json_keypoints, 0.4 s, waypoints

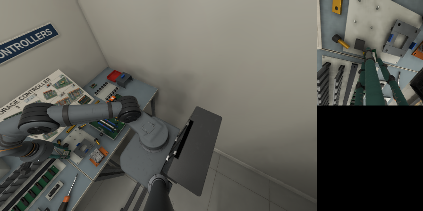R 532 338 20, 2 0 -100, -48 -87 -1, 50. Base. Camera -27 110 751, 25 -44 -86, -87 -49 0
{"arm": {"points": [529.9, 338.1, 139.5, 548.7, 368.6, 19.8, 514.8, 307.4, 19.3]}, "base": [0.0, 0.0, 0.000]}

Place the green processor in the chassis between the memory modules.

{"arm": {"points": [529.4, 337.6, 138.7, 544.1, 360.9, 19.0, 518.4, 314.6, 18.5]}, "base": [0.0, -0.1, 0.000]}
